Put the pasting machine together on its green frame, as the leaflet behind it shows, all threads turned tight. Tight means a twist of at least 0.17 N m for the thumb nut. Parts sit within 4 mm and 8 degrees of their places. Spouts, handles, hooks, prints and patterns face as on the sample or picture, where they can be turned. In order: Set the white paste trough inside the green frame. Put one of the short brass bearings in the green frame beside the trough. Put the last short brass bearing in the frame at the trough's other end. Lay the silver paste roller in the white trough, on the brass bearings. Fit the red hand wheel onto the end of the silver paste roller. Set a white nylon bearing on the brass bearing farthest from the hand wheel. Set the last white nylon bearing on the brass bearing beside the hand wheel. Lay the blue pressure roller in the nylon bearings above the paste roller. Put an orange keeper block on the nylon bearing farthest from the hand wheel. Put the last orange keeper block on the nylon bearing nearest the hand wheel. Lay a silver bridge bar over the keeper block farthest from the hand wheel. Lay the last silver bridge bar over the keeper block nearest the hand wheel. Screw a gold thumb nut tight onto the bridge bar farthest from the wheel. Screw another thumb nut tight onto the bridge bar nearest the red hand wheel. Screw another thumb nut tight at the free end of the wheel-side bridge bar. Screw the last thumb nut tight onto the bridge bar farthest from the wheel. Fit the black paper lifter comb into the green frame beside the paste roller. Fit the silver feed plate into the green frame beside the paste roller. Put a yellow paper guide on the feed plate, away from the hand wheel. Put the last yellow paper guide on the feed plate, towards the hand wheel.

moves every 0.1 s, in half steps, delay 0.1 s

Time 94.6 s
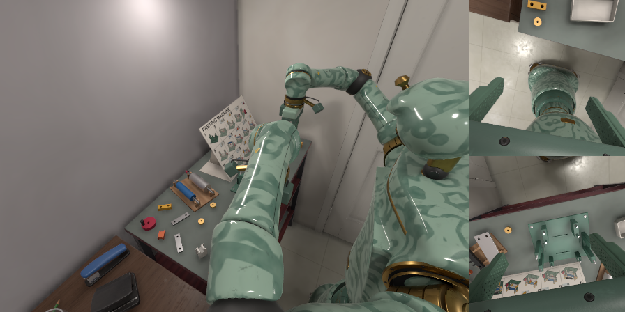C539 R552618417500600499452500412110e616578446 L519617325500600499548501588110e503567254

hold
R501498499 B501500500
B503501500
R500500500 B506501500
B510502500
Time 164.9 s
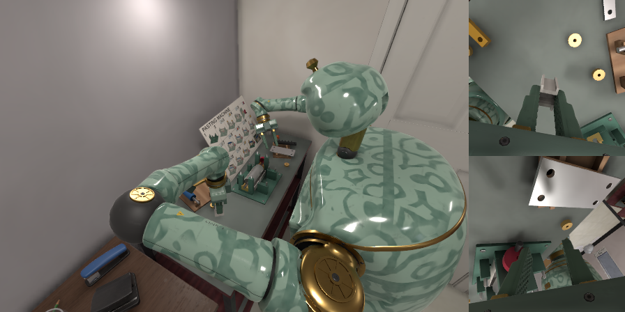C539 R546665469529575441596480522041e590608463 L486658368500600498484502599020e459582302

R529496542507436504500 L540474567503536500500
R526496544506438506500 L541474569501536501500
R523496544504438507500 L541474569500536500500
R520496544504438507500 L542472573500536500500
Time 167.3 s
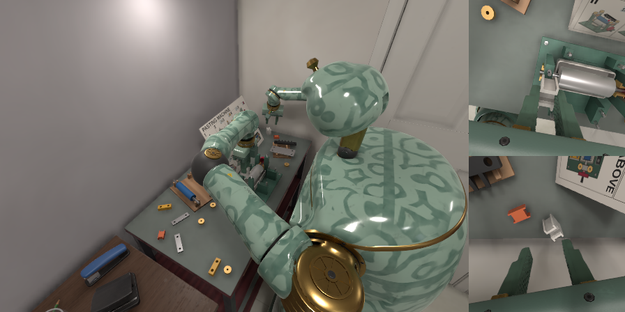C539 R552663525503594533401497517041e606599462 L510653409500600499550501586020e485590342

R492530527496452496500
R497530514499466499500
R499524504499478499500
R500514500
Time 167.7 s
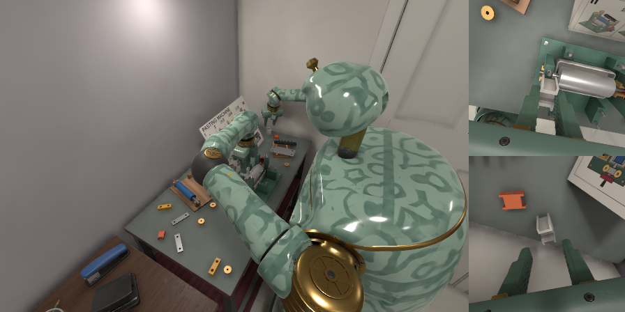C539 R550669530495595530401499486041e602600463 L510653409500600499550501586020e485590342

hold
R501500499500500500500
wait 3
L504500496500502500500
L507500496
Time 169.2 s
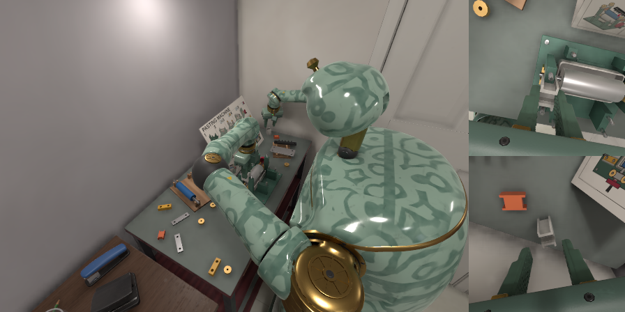C539 R550670530494595529401499483041e601601463 L511660409500600499551501586020e485594342

L500532500
L501514499
L501504499
hold
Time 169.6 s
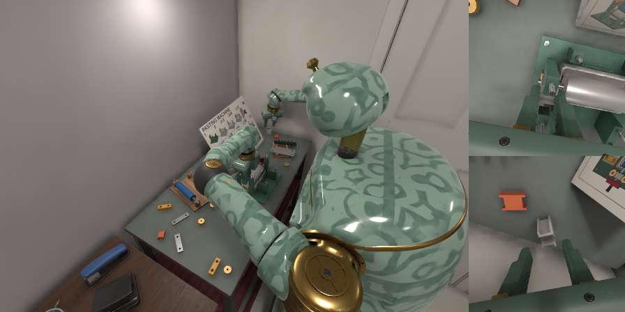C539 R550670530494595529401499483041e601601463 L511667409500600499551501586020e485599342

hold
L500500500
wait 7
R499518499 L500500500500500500510
R497536497500498500500 L500496500500500500508
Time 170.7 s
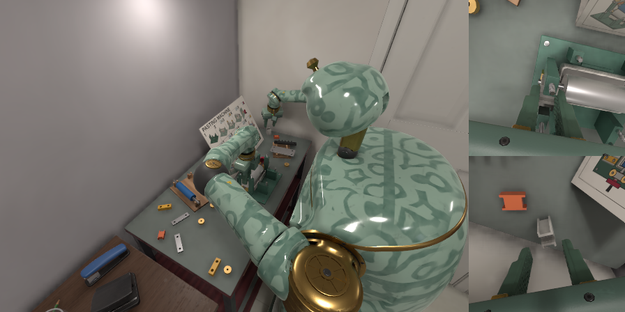C539 R550670530494595529401499483041e601601463 L511667409500600499551501586020e485599342

R499536499 L501478499
R500526500500500500471 L501456499
R501514499 L499440499500502500500
R500500497 L492436494500504500500
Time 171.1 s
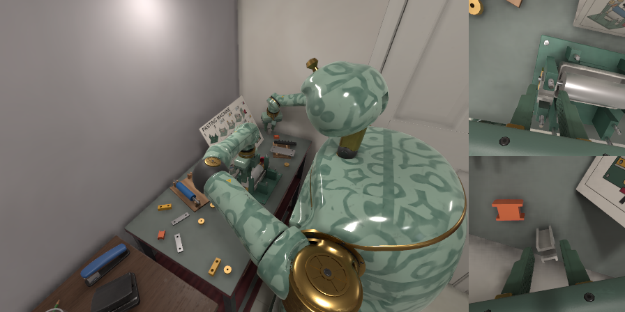C539 R550677530494595529402499482020e599603463 L511663409500600499551500586028e485596342

R500484494500498500500 L473448484500508500500
R497462489500494500492 L452466471500514500513
R489442466500488500500 L432486455500520500500
R487436440500484500500 L418502443500524500500
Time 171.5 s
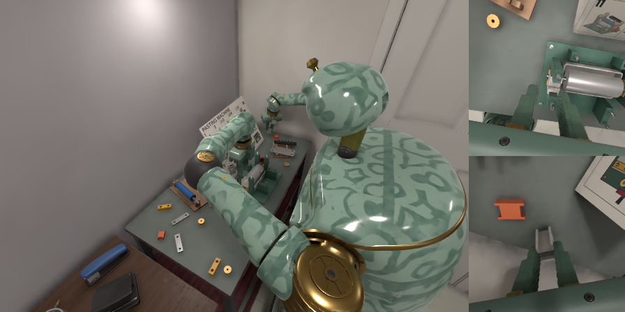C539 R549674529494595529402499480020e602602463 L505652406500600500556500583034e480590338

R482442420500478500500 L412514440500528500500
R479452409499474501500 L411520442499532501500
R478460402497472500500 L411522442499534501500
R478464396499472499500 L412522443500534500500
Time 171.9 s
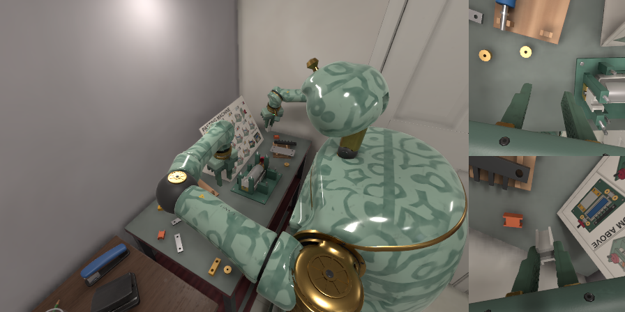C539 R546662513489595528406499465020e613600460 L487654394500600500572500569041e468593324

R477464395500470500500 L412522443500534500500
R476466398500468500500 L412522440500534500500
R476466398497468500500 L411522442499534501500
R475466396497468500500 L412522443499534501500
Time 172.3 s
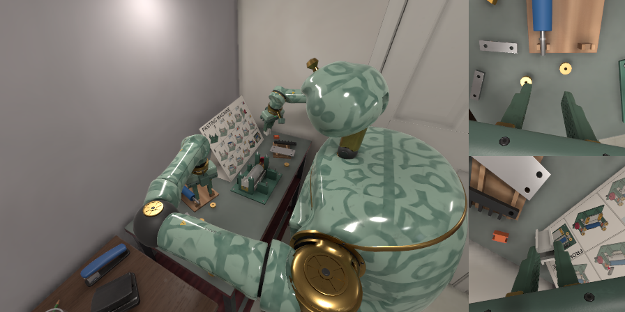C539 R541654491483595526416500445020e620600458 L467659381500600500588500548041e459600309

R477466395499468499500 L412522443500532500500
R477466395499468499500 L412522443500532500500
R477468395499470501500 L415528443499530501500
R478472396499472501500 L419534448499526501500
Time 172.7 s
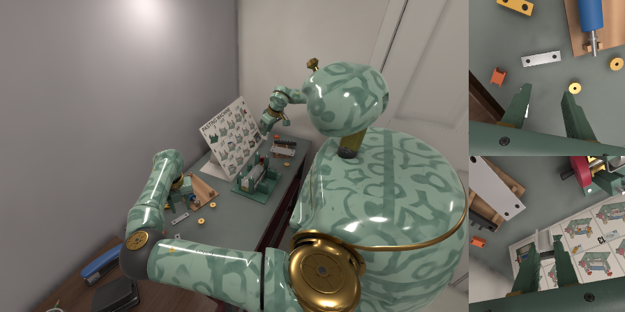C539 R536647469478595521431500427020e620599458 L448664369501600500597500525041e456607297

R479482403499476499500 L430542456500522500500
R480496413499480499500 L447548465501518501500
R487516435497484500500e473492509 L469544480501512501500
R492530457497488500500e487494507 L489534491500506503500
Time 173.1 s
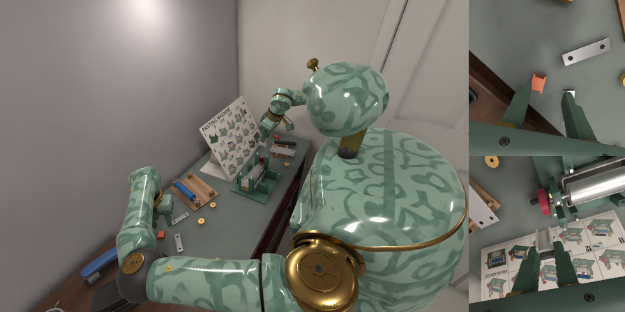C539 R532643449475595517445501416020e614598460 L433673360501600500600499508041e456613291

R498534480 L500516500
R500532494 L501504501500502500500
R501518499
R500506500
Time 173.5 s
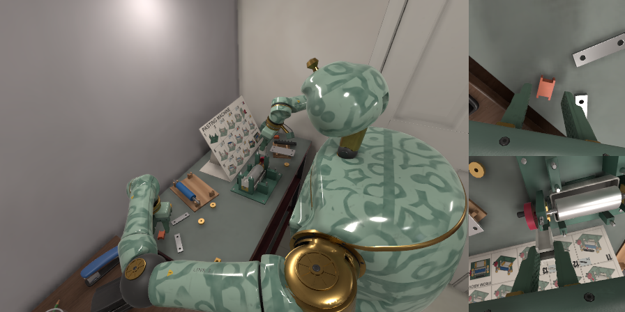C539 R531650443474595515450500414020e612597460 L431678359500600500600500505041e456616291

hold
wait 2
R501498499
hold
hold
